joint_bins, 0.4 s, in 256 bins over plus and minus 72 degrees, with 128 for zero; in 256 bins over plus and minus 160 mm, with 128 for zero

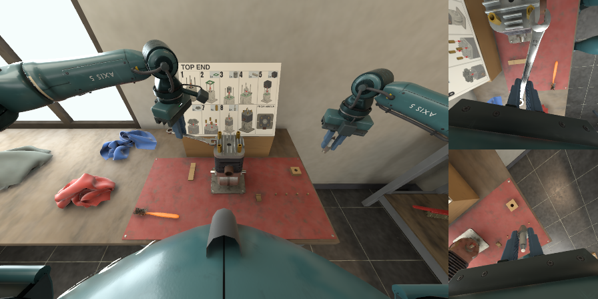R joints 82 62 -79 93 -94 94 -129, 479 -362 230, 0 0 -100, -36 -93 0, 19. L joints 99 35 -91 98 -86 92 -47, 479 137 287, 6 1 -100, -94 34 -6, 12. Torso joints 447. Base. Head 0 46. Camera 110 0 590, 70 0 -72, 0 -100 0

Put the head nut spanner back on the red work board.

128 128 128 128 128 128 128 23 128 110 126 144 131 124 175 0 128 128 128 128 128 128
